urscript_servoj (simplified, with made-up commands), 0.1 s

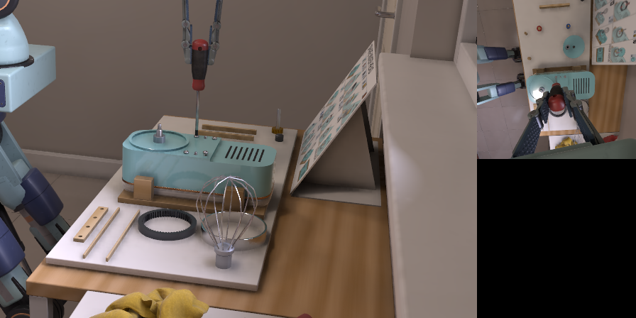R joints -19 15 -29 107 8 61 68, 464 -44 1021, 0 0 -100, 99 16 0, 31. Torso joints 329. Base. Camera 685 -1514 1366, -8 93 -35, 99 11 6
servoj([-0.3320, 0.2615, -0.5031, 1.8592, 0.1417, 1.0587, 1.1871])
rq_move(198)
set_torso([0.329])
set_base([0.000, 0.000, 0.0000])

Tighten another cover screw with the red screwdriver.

servoj([-0.3170, 0.2612, -0.4871, 1.8555, 0.1385, 1.0605, 1.0969])
rq_move(215)
